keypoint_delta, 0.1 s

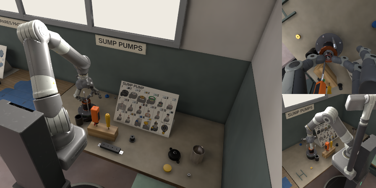R -351 865 1102, -2 100 -2, 77 3 64, 16, tips 0 -22 159, 30 94 176, 0 17 161, -30 95 176. Base. Camera 1029, 3 59 81, 100 -4 0

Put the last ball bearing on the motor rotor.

R500500500496501497503501503t500498500i500500500m500501500r500501500 B500500500
